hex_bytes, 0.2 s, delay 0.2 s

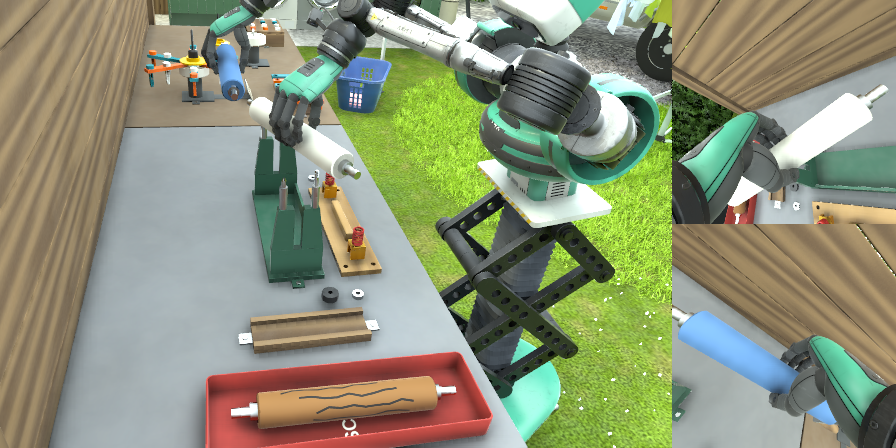R -219 391 1220, 0 100 0, -97 0 -23, 41, tips 14 17 124, 22 72 125, 4 73 125, -13 73 122, -28 71 109. L -38 384 869, 1 100 1, 81 -1 59, 42, tips 15 -17 124, 20 -74 126, 4 -74 126, -12 -74 122, -28 -70 109. Base. Camera 664, 5 55 83, 100 -8 0

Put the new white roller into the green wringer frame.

800800800800800800BB58008008008008008008008008008008008008008008009DE8578DC8107EE9F3B897F381C80D8017E880D800800800800800800800800800800800800
